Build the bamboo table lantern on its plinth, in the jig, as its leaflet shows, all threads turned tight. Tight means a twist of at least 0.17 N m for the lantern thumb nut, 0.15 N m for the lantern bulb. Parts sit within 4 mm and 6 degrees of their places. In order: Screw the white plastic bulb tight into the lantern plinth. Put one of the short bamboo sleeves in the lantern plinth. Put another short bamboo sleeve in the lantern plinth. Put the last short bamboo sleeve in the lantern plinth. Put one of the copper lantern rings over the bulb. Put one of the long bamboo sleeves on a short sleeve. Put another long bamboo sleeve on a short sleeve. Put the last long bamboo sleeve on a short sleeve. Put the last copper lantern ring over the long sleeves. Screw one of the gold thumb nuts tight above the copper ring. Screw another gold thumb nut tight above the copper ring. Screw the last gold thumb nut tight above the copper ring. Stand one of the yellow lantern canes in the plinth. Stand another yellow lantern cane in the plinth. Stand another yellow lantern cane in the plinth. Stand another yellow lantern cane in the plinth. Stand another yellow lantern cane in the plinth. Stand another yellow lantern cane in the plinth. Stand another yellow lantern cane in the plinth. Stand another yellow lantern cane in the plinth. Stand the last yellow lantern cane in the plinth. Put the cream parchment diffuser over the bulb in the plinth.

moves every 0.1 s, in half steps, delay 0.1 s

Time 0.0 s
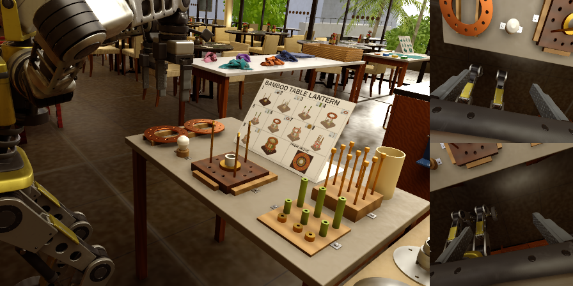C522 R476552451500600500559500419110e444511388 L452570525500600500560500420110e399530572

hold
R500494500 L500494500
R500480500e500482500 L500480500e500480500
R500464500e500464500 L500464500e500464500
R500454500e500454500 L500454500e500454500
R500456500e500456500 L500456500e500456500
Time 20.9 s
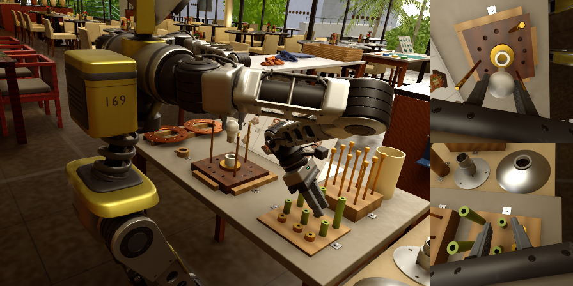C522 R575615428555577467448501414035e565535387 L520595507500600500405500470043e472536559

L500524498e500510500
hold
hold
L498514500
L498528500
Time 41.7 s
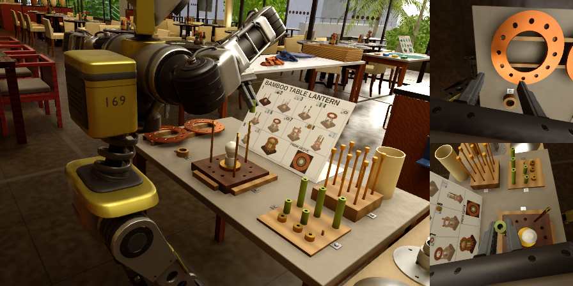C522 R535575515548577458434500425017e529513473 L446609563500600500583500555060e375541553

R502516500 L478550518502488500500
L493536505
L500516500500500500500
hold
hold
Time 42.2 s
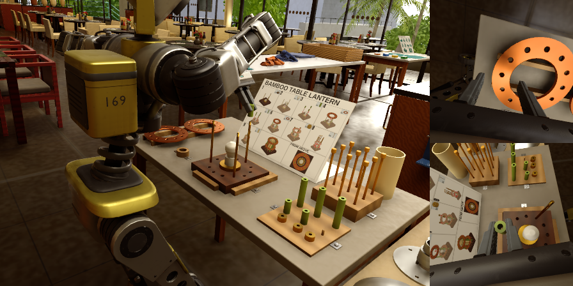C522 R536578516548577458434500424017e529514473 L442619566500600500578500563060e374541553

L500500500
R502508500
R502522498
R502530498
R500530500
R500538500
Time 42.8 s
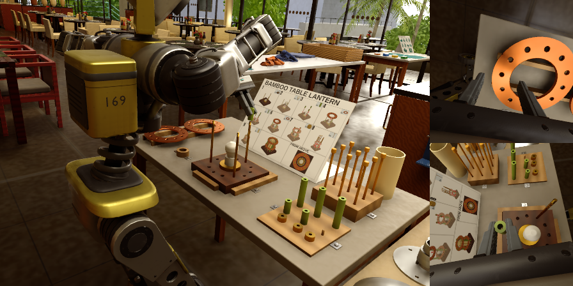C522 R536582515548577458434500425017e530516474 L442619566500600500578500563060e374541553

R500554500
R500570500
R500578500e505556507
R498582500e508568505
R500582500e506574503
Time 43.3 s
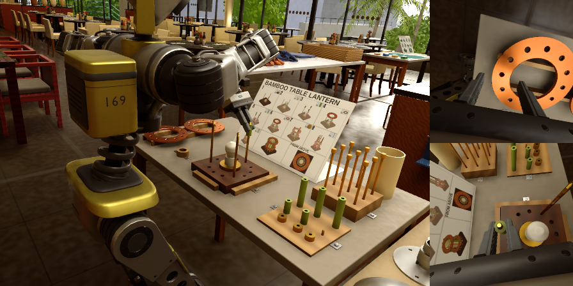C522 R536600515548577458434500425017e530530477 L442619566500600500578500563060e374540553

R498580502502498500500e498568502
R498576502e496564500
R498562500e494558501
R500546500
R500526500
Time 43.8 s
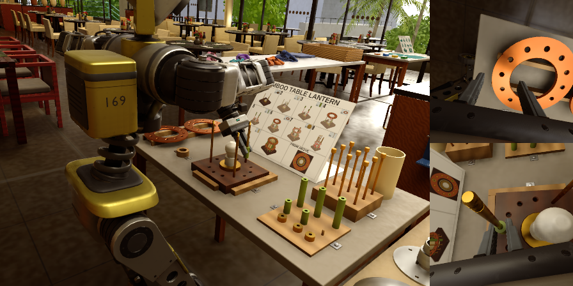C522 R536619515548577458435500424017e529546477 L442618566500600500578500563060e374541553

R500510500
hold
hold
R500500500500500500515
hold
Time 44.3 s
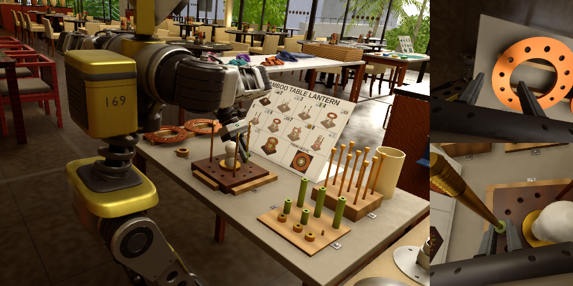C522 R536621515549577459435500424019e529547477 L442619566500600500578500563060e374541553

hold
hold
R496486504
R489460509
R487432513500502500500
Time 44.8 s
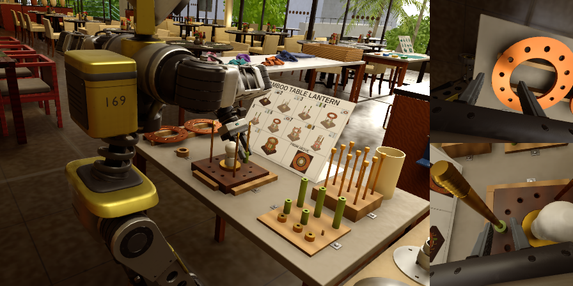C522 R535619516549577459435500424032e529546477 L442619566500600500578500563060e374541553

R489412513500506500500
R502400502500508500500
R520398482500510500500
R541412458498512500500
R553432435498514500500e558428450
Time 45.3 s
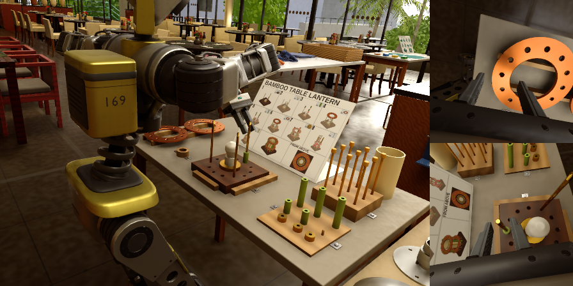C522 R538593514546577455430501429032e535529473 L442619566500600500578500563060e374541553

R557456417500514500500e555416439
R556478403500514500500e553426431
R549498395498514500503e556454425
R542512392498514502500e556478425
R532526391498514502500e552490425
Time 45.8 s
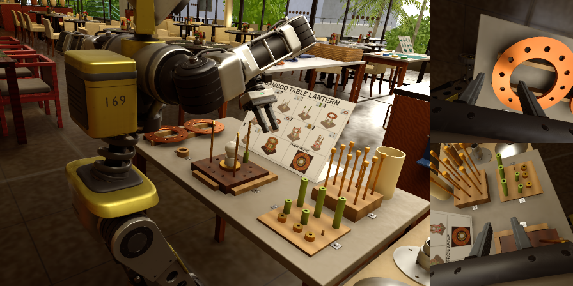C522 R551588488540577450421500438035e551513455 L442619566500600500578500563060e374541553

R525536392498514500500
R519546395500514500500
R512556401500514500500
R508566408500512500500
R508576422498510500500e528546461
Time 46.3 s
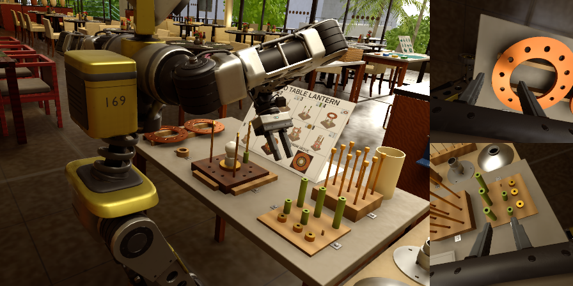C522 R556601461534577446414501448035e561516438 L442619566500600500578500563060e374541553

R508574443498508500500e525562468
R508562465e518556478
R506540483e512538483
R503518494
hold
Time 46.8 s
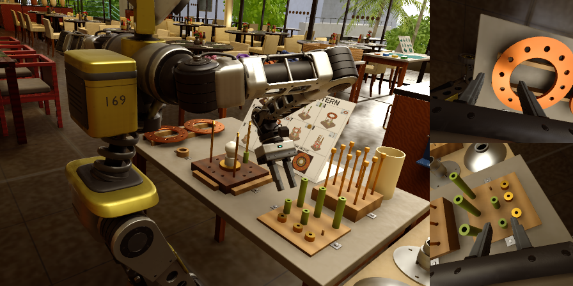C522 R558614452532576444413500451035e566527432 L442618566500600500578500563060e374540553

hold
hold
R502518496
R507538491e505532492
R510548485e508546483
R508544485e508540483
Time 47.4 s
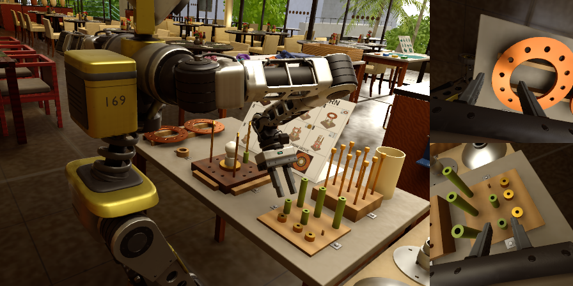C522 R559621450532576444413500451035e566534431 L442619566500600500578500563060e374541553

R505534488502500500500e503528486
R505524492e501524492
R502514496e500514496
Re500506498
hold
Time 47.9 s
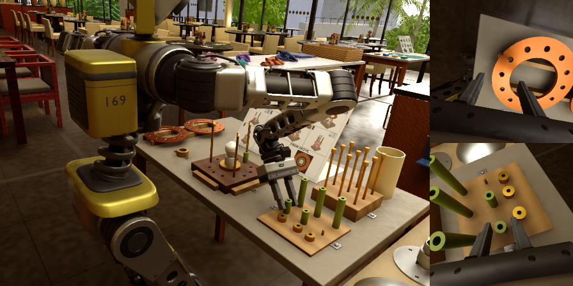C522 R560627448531577444413500451035e567539429 L442619566500600500578500563060e374540553

R500498500500500500465
R500500500
hold
hold
R500496500
R500476500
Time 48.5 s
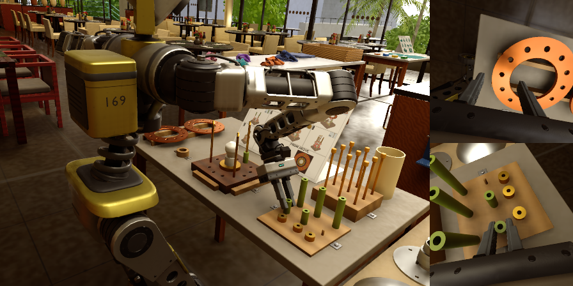C522 R560627448531577444413500451018e567539429 L442619566500600500578500563060e374541553

R500450500
R500430502500496500500
R495420506500490500500
R491416513498480500500
R486416519498470500500
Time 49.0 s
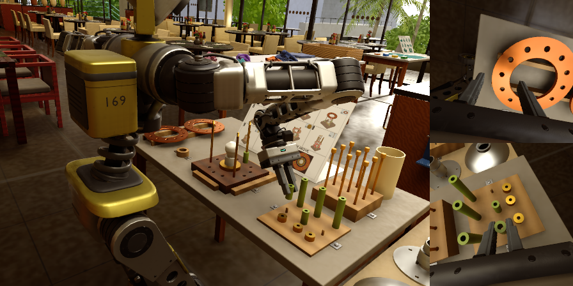C522 R560613449534577446415501448018e568530425 L442619566500600500578500563060e374541553

R481418526498466500500
R475422532500464500500
R470426537500464500500
R466430541498464500500e475436532
R461436544498464500500e466428539
